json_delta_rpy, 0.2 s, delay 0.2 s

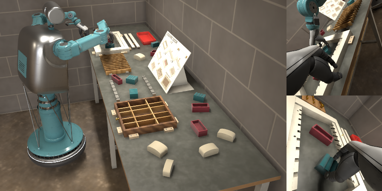R 644 112 44, -1 0 -100, 90 43 0, 24, tips 15 20 124, 15 74 125, 6 43 71. L 498 270 78, 4 -4 -100, -54 84 -5, 8, tips 16 -31 125, 16 -63 125, 6 -43 74. Base. Camera -550 -1994 978, 50 69 -52, 80 -60 -2

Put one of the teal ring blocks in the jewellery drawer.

{"right": {"position": {"x": -6.3, "y": -18.8, "z": 25.3}, "rotation": {"roll": 0.0, "pitch": 0.0, "yaw": -3.0}, "grip": 0.10, "middle": {"middle_x": 0.0, "middle_y": 0.0, "middle_z": -1.4}}}
